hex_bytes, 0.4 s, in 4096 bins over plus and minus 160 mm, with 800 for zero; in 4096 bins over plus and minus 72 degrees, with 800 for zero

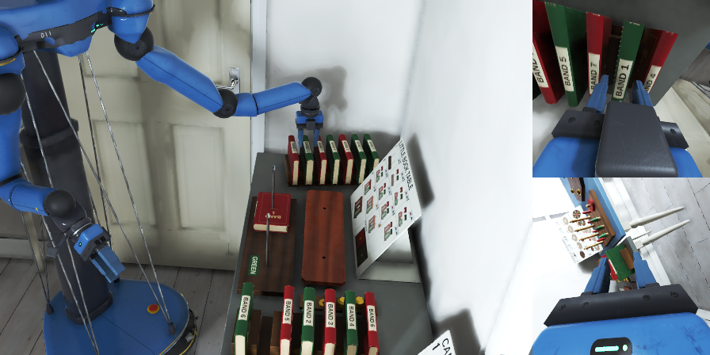R -361 990 1014, 65 58 -49, -46 82 34, 42. L 172 1065 1786, 0 100 1, -100 0 -7, 45. Base. Camera 1209, 1 57 82, 100 -2 0

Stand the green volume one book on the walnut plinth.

8008008008008008008D17FA80795B800800800846800800800
